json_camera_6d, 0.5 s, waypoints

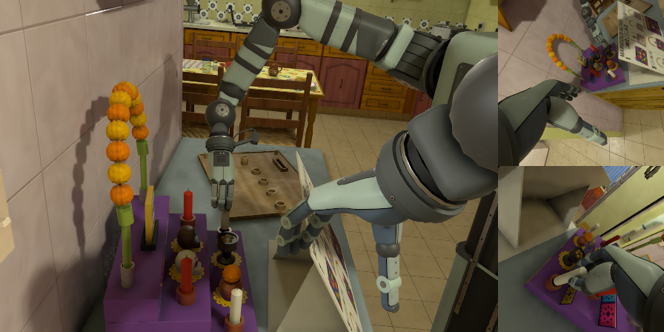R -52 84 963, -5 92 38, 9 38 -92, 10, tips 12 27 104, 18 51 106, 3 49 105, -11 44 102. L 83 91 387, -8 91 42, 65 36 -66, 81, tips 13 10 103, 18 -89 104, 3 -89 105, -11 -90 102. Base. Camera 614, 8 -91 -41
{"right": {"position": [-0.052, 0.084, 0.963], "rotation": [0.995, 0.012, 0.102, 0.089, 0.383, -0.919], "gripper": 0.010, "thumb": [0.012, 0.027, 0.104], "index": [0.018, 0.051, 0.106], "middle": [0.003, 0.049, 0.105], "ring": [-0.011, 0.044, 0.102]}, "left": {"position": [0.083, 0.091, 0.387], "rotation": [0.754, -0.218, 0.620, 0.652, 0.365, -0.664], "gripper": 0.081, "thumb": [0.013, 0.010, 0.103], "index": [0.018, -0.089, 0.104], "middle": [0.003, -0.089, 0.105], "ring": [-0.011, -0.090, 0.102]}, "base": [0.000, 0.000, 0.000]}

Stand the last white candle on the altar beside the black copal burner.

{"right": {"position": [-0.053, 0.097, 0.969], "rotation": [0.995, 0.013, 0.102, 0.089, 0.383, -0.919], "gripper": 0.000, "thumb": [0.015, 0.046, 0.097], "index": [0.017, 0.037, 0.100], "middle": [0.004, 0.044, 0.103], "ring": [-0.011, 0.044, 0.102]}, "left": {"position": [0.083, 0.092, 0.387], "rotation": [0.754, -0.218, 0.620, 0.652, 0.365, -0.664], "gripper": 0.081, "thumb": [0.013, 0.010, 0.103], "index": [0.018, -0.089, 0.104], "middle": [0.003, -0.089, 0.105], "ring": [-0.011, -0.090, 0.102]}, "base": [0.000, -0.001, -0.001]}
